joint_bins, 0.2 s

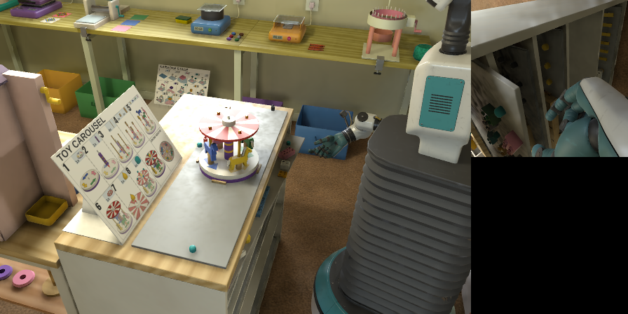R joints -10 17 104 74 -47 88, 431 -146 688, 47 87 16, 41 -6 -91, 21, tips 15 22 124, 15 72 125, 6 44 75, -10 40 66, -22 39 60. Torso joints 264. Base. Camera -46 1237 1652, 43 -69 -58, -85 -53 0

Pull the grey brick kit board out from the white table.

127 125 128 129 128 145 55 128 128 128 128 128 128 128 128 128 128 128 128 128 128 128 128 128 128 128
